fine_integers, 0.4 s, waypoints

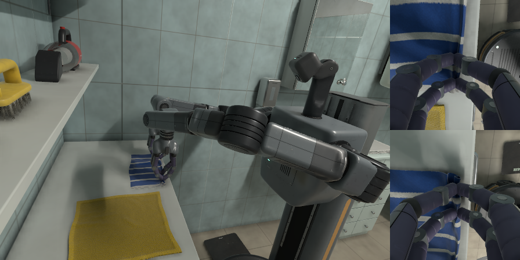R 493 -474 890, 3 0 -100, -100 -2 -3, 0, tips 22 -3 176, 22 9 177, -22 11 177, -22 -6 176. L 502 -278 891, 3 0 -100, -100 6 -3, 0, tips 22 4 176, 22 -8 177, -22 -5 176, -22 7 177. Camera 690 588 1445, -32 -88 -35, -95 30 11
49339,-47439,88961,-22287,21903,-341,0,2237,-327,17567,2211,890,17696,-2211,1113,17674,-2211,-621,17556,50192,-27810,89089,-21425,22661,-399,0,2201,390,17614,2211,-839,17666,-2211,-519,17569,-2211,720,17662

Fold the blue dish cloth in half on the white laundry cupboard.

49344,-47447,88954,-22287,21904,-278,0,2231,2211,16053,2211,-2965,15364,-2211,-2683,15374,-2211,2946,15331,50143,-27970,88998,-21422,22607,-461,0,2203,-2211,16134,2211,2898,15372,-2211,2920,15352,-2211,-2980,15303
